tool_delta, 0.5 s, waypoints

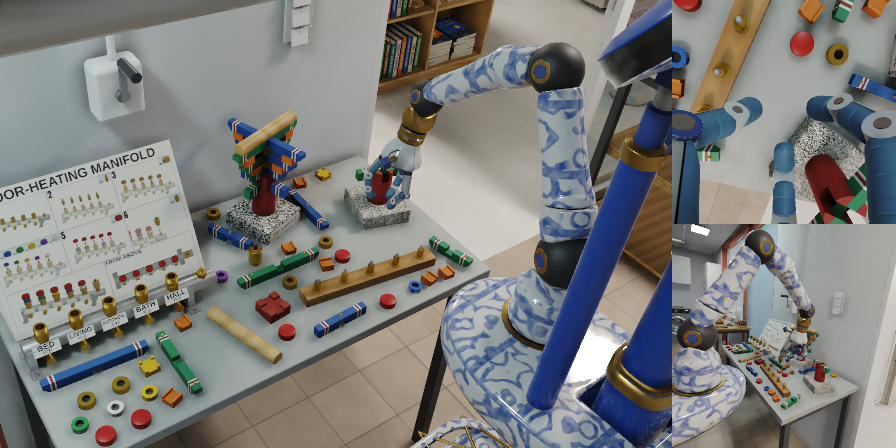R 203 1058 1364, -24 96 -14, -46 1 89, 40, tips 0 -27 147, 25 14 147, -24 14 146. Base. Camera 1964, 6 64 76, 100 -9 0

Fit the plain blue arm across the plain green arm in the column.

R592368607504500481501t500500500i500500500m500500500 B500500500
